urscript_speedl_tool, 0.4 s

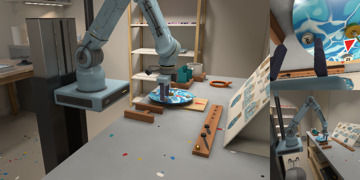R 131 304 900, 0 100 0, 42 0 91, 54. Base. Camera 364, 0 30 95, 100 1 0

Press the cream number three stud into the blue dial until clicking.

speedl(in_tool([-0.001, 0.047, 0.002, 0.02, 0.01, 0.01]), a=5)
rq_move(62)
set_base([0.000, 0.000, 0.000])
